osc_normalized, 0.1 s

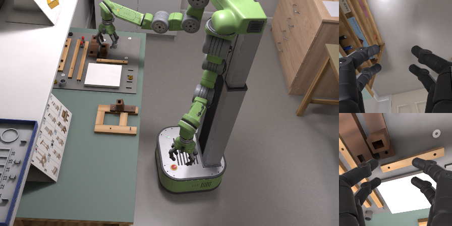R 551 -353 129, 4 1 -100, -90 43 -3, 54, tips 18 -35 146, 18 35 146, -18 36 146, -18 -35 146. L 241 502 141, -1 0 -100, -88 47 1, 50, tips 18 33 146, 18 -33 147, -18 -33 147, -18 33 147. Base. Camera 586 1429 1579, -17 -63 -76, -98 15 10

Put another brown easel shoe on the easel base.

[0.020, -0.109, -0.052, -0.009, -0.002, 0.107, 0.14, 0.000, 0.000, 0.000, 0.000, 0.000, 0.000, 0.000, 0.000, 0.000, 0.000, 0.000, 0.000, 0.000, 0.000, 0.000, 0.000, 0.000, 0.000, 0.20, 0.000, 0.000, 0.000, 0.000, 0.000, 0.000, 0.000, 0.000, 0.000, 0.000, 0.000, 0.000, 0.000, 0.000, 0.000]
